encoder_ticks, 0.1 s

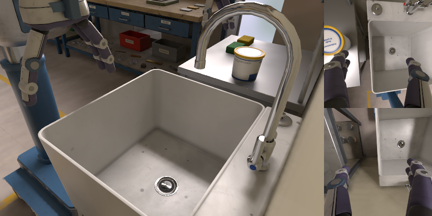R joints 136 0 56 0 -79 -90, 661 -224 1116, 0 0 -100, 0 100 0, 126, tips 0 -75 146, 12 74 147, -12 74 147. L joints 145 16 77 -1 -49 75, 676 308 1090, 32 -15 -94, -10 -99 12, 126, tips 0 75 145, 12 -74 147, -12 -74 147. Torso joints 718. Camera 989 -414 1297, -49 66 -57, 80 60 1
3591,2047,2683,2049,1155,1025,126,0,-75,146,12,74,147,-12,74,147,3694,2230,2921,2034,1489,2899,126,0,75,145,12,-74,147,-12,-74,147,718

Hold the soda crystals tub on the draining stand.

3591,2047,2684,2049,1155,1025,126,0,-75,146,12,74,147,-12,74,147,3723,2342,2992,2030,1620,2792,126,0,75,145,12,-74,147,-12,-74,147,718
